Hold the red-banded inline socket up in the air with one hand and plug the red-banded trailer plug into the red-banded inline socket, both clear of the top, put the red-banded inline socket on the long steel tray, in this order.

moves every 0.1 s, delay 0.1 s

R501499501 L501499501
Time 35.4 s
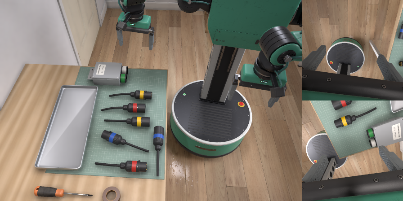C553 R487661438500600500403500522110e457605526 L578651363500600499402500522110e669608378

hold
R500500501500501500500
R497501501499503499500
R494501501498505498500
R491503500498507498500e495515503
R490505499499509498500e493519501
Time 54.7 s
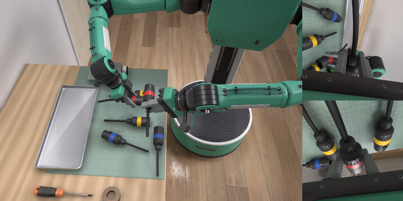C553 R486705404550586493513501599040e447652501 L495673370415551511449414499023e635651378

R490475483499515500500 L499505486500480500500e498469499
R489476481499516500500 L500505486501480500500e494470501
R489478480499516500500 L501507486501480499500e491478504
R488478479499516501500e500500490 L501504486501480499500
R488480479499516501500e500500490 L501507486501480499500
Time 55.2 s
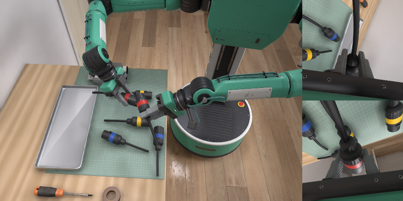C553 R480693394546586478540502592040e447650499 L494676362417552481451415481023e633638379

R487477478499516501500 L501502485500480500500
R488480479499516501500 L502505486500480500500
R489483482499514501500 L502504488500482500500e486517505
R490484485499511501500e500500494 L502504490501485500500e486522506
R493487489500508501500 L501502493500489500500e488520506
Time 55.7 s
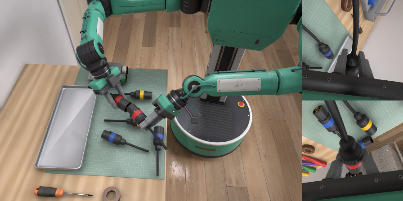C553 R473684383538586465563504578040e447649495 L494679355428552455460415465023e627644381

R495490491500506501500e501499492 L502501494500492500500e491515504
R499494496 L502500497500496500500e494508503
hold
R500496500
hold
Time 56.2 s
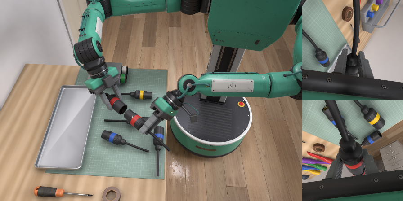C553 R471681380534586463568504573040e447648493 L494680352433553449463416461023e625648382

L501498502
L500498503
L498496504499499501500e495507503
L497495504e493510504
L497496505e492510504
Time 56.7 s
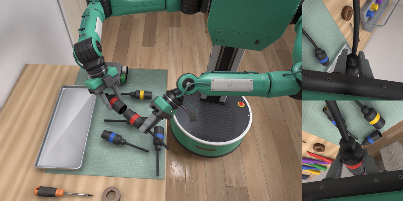C553 R471681380534586463568504573040e447648493 L493680353433552448464415462023e624650383

L498496504499499501500e493508504
L498497504
L498497504
L498498505
L498498505
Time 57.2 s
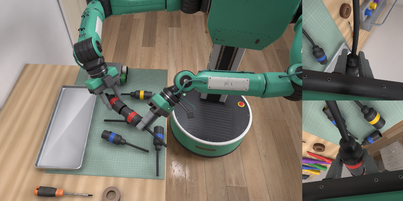C553 R471681380534586463568504573040e447647493 L492679355433551447465415462023e622651384

L498498504
L498498504
L497498505
L498499505
L499499504
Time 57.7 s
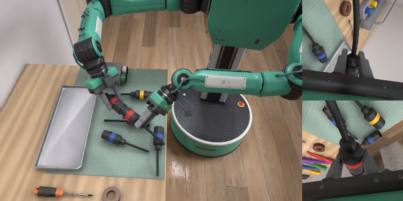C553 R471681380534586463568504573040e447647493 L490679357433551447465415462023e620652385

hold
hold
L501498501
L499498503
R501498501499501499500 L497498506
L495498507
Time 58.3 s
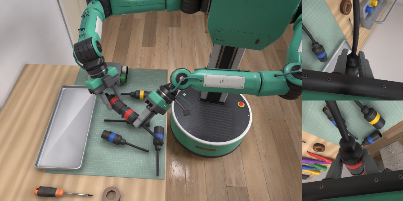C553 R471681380534586463568504573040e447647493 L489679357433551447465415462023e620652385

L494498508500501501500
L494498509500502501500
R505498499499499499500 L493498510501502501500
L492498511
L491498512
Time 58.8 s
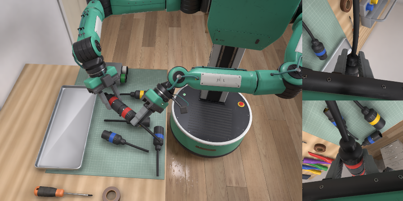C553 R470681381534586462569504573040e447647495 L486679359433552447465415461023e617652387

R507498497498499498500 L490498514501503501500
L489498515e491499506
L488498517e488498507
L487498519
L486497520
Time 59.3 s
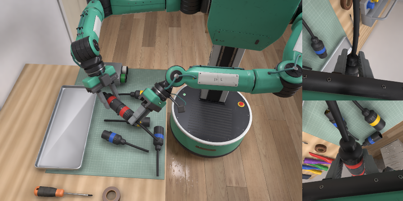C553 R468681381535586462569504572040e447648495 L484679361433552447465415461023e615651388

L486498520501504502500
hold
L490498518
hold
R513498493
L491498517
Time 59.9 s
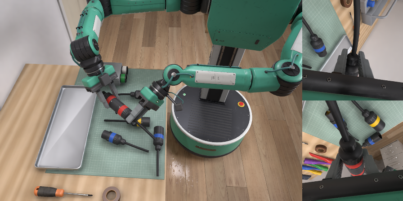C553 R468681382534586463569504573040e447648495 L483679362433552447465415461023e614652389

L495498513501503501500
R513498492498500498500 L500498508500502501500
R512498493499500499500 L504498503500501501500
R510499494499500500500 L507499500500501501500e504499497
R507499496500500500500 L509499497500500500500
L510498495
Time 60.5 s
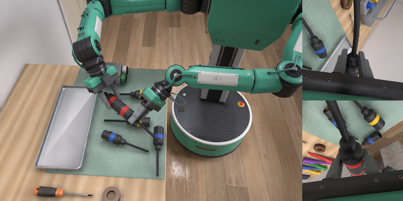C553 R470681380534586463568504573040e447648494 L485679360433552447465415461023e616652387

R501498500501501501500 L508498496499500500500
hold
R498499503 L505499498
L505499498
hold
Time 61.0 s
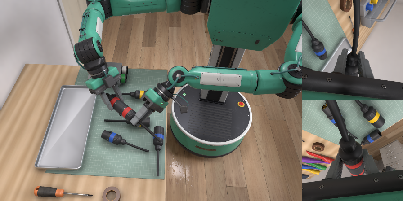C553 R472681380535586463568504573040e447648493 L487679360433551447465414462023e618651386

R498499502500501500500 L502499500
L499499503500500500537
hold
L500498502
hold
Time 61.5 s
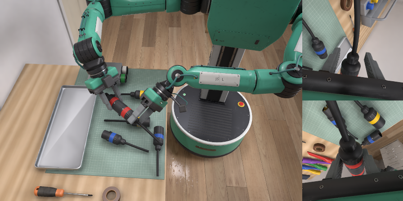C553 R471681380534586463569504573040e447648493 L486679360433552447465415462060e617652387

L503498502
L509494507
L516488512e512503494
L525481516e518507491
R500498501 L532477517
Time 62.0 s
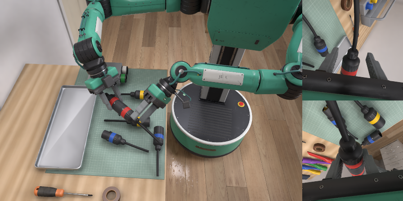C553 R471681380534586463569504573040e447648493 L492675364433551447465414462060e622653384

R491502503500504500500 L538476512e527507488
R481506506500508500500 L540477504e528510489
R470511510500513499500 L537482497e528507490
R464514511500517499500 L531485495e525499491
R460515512500519499500 L524489495e520497493
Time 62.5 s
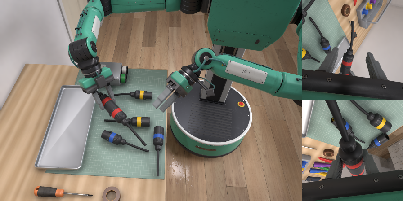C553 R459686383528586458580503560040e446647500 L510665366433551447465414462060e637655378

R460515511500519499500 L517492497e512498496
R459515511500519499500 L509495499e506498498
R460515512501519500500
R460515513501519500500
R460516512500519500500
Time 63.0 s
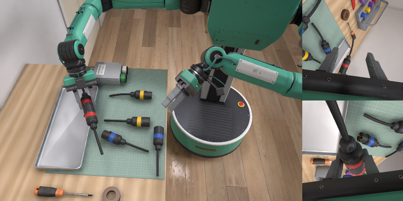C553 R438694388514586451596501530040e447647508 L514663365433551447465415462060e641654377

R461518511499519499500
R463521512500519499500
R466527511500518499500
R472533509500515500500
R483536505500509500500 L502499500
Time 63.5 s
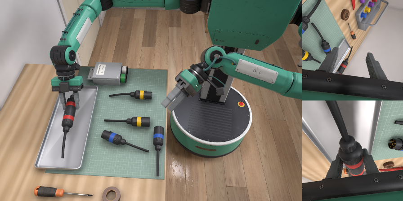C553 R419708394500586449600499498040e447648511 L514663365433552447465415462060e641654377

R494535502500504501500
R501527501
R502518501
R501507501
hold
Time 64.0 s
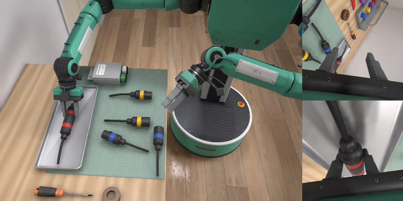C553 R417722394497586449600500494040e447650509 L514663365433552447465415462060e641654377

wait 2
R502498501
hold
R501500501
R501501501
R502502501
R501498501500500500500
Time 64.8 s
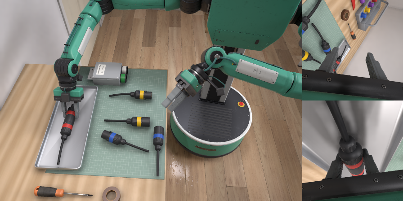C553 R417722394497586449600500495040e447650509 L514663365433551447465415462060e641654377

hold
hold
hold
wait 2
R502498500500500500520
hold
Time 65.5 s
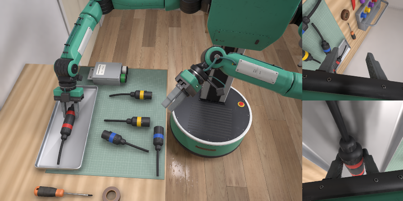C553 R417722394497586449600500495040e447650509 L514663365433552447465415462060e641654377

hold
R501499501
hold
R501493505
R502484510
R504471516
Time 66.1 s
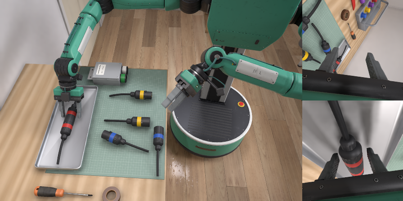C553 R417720395497586449600500495060e447649511 L514663365433552447465415462060e641654377

R506462520
R510457521
R516457520
R518460516
R518466513
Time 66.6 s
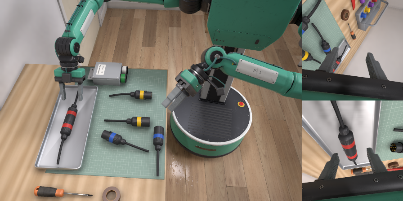C553 R423699405497586449600500494060e449641524 L514663365433551447465415462060e641654377

R514474510
R511482507
R507488504
R504495502
hold
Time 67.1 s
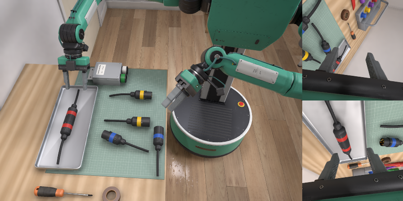C553 R427691408497586449600500494060e450639528 L514663365433552447465415462060e641654377

hold
hold
hold
hold
hold
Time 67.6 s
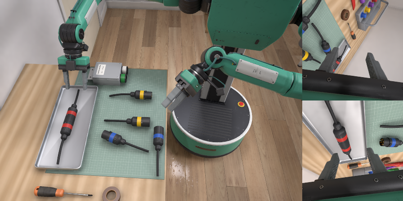C553 R427691408497586449600500494060e450639528 L514663365433552447465415462060e641654377

hold
hold
hold
hold
hold
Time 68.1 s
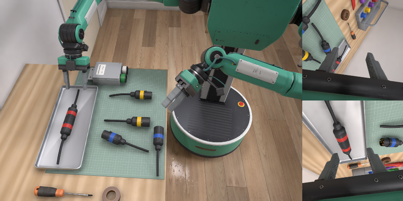C553 R427691408497586449600500494060e450639528 L514663365433552447465415462060e641654377

done
